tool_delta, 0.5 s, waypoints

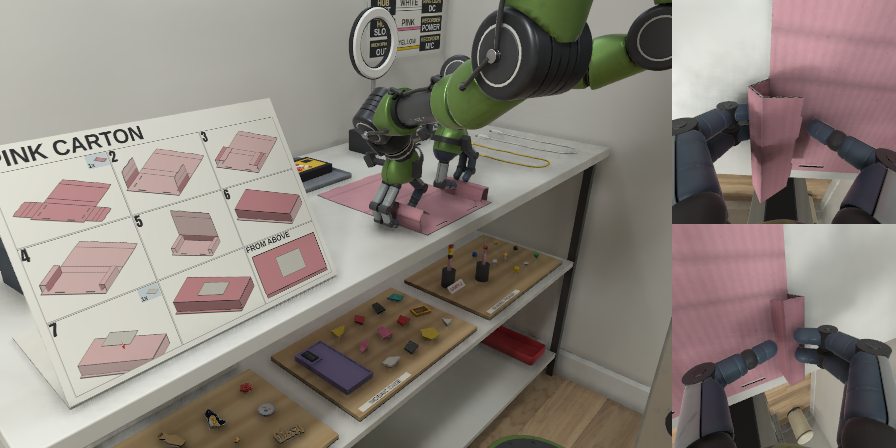R 265 402 1127, 26 93 28, 65 -38 66, 16, tips 0 -15 129, 12 18 131, -12 18 131. L 124 430 989, 0 100 2, 69 -1 72, 42, tips 0 31 126, 12 -28 130, -12 -28 130. Base. Camera 429, 0 40 92, 100 0 0

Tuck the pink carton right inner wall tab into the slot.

R501507502501500500484t500509496i500492497m500492497 L495497513503499500501t500502503i500501500m500501500
